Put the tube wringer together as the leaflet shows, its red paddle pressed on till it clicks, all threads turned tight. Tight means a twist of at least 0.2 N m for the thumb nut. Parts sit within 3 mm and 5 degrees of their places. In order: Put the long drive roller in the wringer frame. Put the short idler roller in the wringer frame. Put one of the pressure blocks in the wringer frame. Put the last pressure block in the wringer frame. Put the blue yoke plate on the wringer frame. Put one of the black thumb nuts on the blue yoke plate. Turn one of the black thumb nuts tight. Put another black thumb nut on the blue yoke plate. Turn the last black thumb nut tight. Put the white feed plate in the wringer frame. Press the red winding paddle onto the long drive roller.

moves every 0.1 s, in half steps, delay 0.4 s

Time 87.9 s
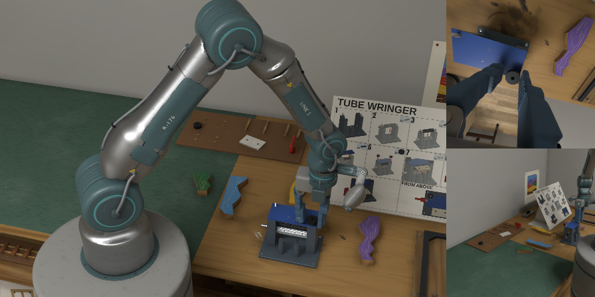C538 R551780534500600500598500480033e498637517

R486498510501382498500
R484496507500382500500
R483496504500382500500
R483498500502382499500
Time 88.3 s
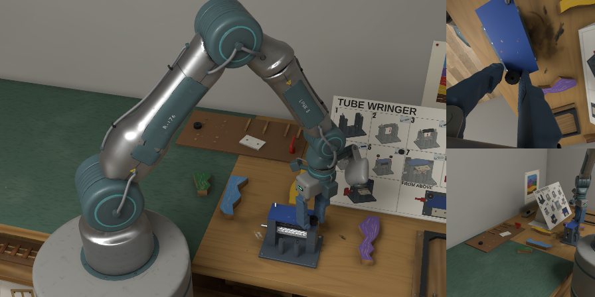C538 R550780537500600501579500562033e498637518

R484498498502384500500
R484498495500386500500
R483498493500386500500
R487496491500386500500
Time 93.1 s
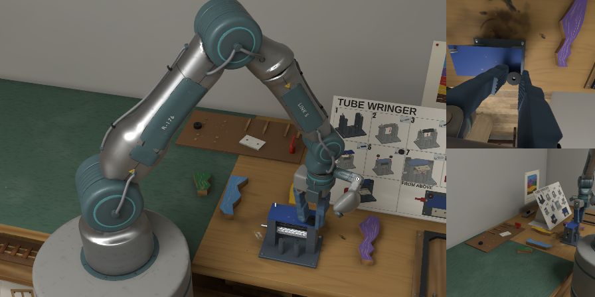C538 R550780533501600501579500439024e498636516

hold
R496498500501500503510
R496498500501500503509
hold
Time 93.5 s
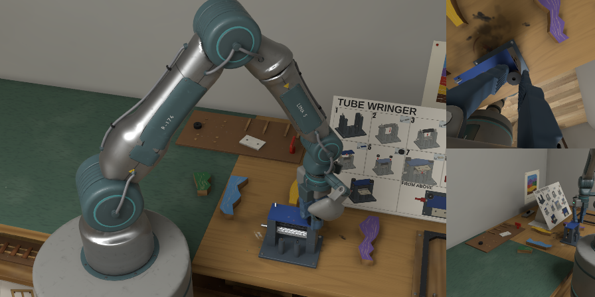C538 R549780532501600501548500412024e498636516

R496498500500498500500
R497498501500490500500
R501496503500452500500
R507496504500410500500
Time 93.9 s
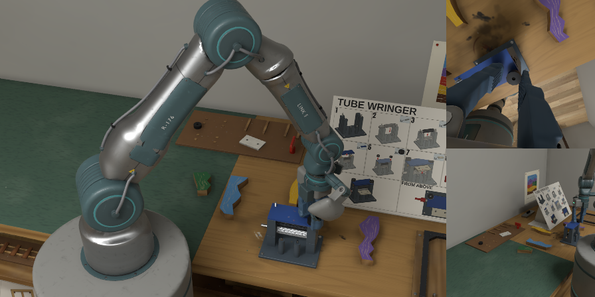C538 R549780532500600501547501412033e498636516

R509496509500386500500
R507498513501380499500
R502498515502380499500
R499498515502380499500
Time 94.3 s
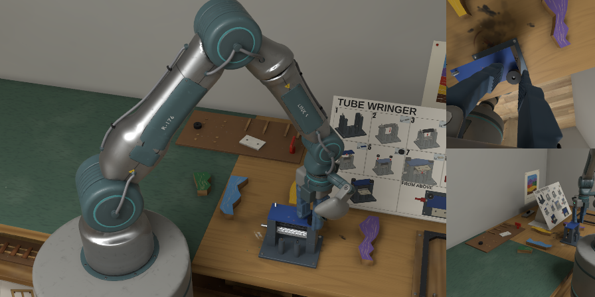C538 R549780532500600500565500424033e498636516

R495496514500380500500
R492496513500382500500
R490496511501382498500
R487498509503382499500
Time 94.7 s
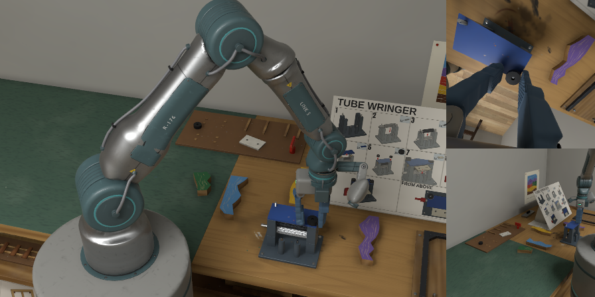C538 R551780535500600501600500501033e499637517

R484498507503382500500
R483498504500382500500
R483496500500382500500
R484496498500384500500
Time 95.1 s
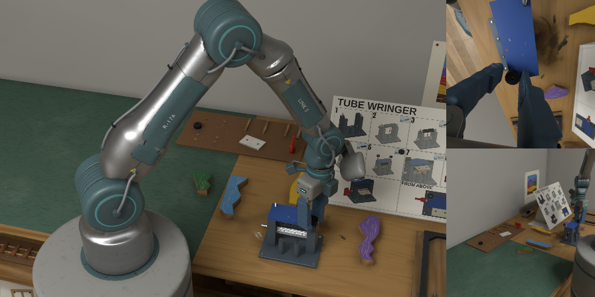C538 R549780538500600500564500577033e498637519

R484498495502384500500
R483498493502384501500
R488498489500386500500
R490496487500386500500
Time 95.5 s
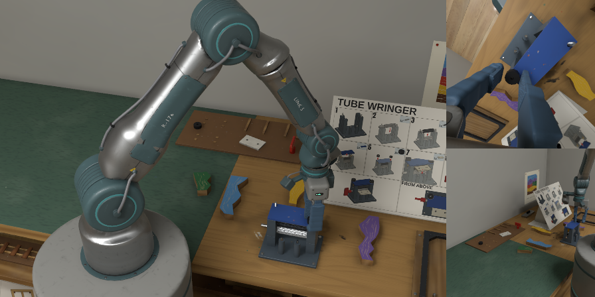C538 R547780538500600500483500599033e497636520

R492498486500388500500
R493498486500388500500
R497498486500388500500
R499496486500388500500
